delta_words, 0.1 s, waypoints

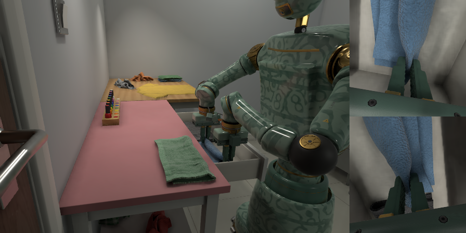R 141 396 866, 1 100 -1, -98 1 -21, 10. L 201 396 689, 1 100 0, 97 -1 22, 10. Base. Camera 1132, 1 32 95, 100 -2 0

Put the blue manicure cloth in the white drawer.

R right 3 down 2 away 1 tipaway 0 close 1 L right 3 down 2 away 1 tipaway 0 close 1 B500501500
